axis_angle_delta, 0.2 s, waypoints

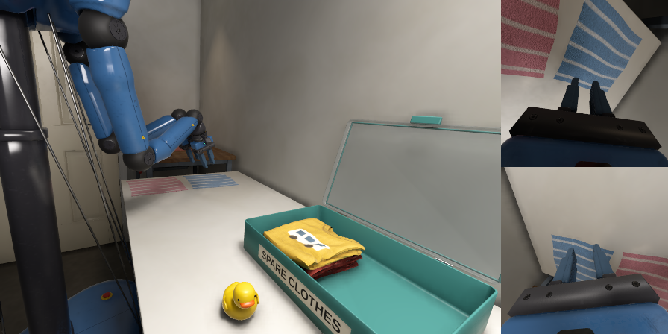R 511 -56 926, 36 1 -93, -93 -3 -36, 33. L 510 77 925, 37 1 -93, 93 3 37, 24. Base. Camera -80 -999 1169, 66 72 -22, 75 -66 6

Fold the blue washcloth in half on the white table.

right position: 4.4 3.5 -3.3; rotation: 0.03 0.80 -0.60 12.5; gripper: 3.4
left position: 6.8 5.9 -3.2; rotation: 0.04 0.81 -0.58 12.7; gripper: 3.4
base: 0.0 -0.1 0.0
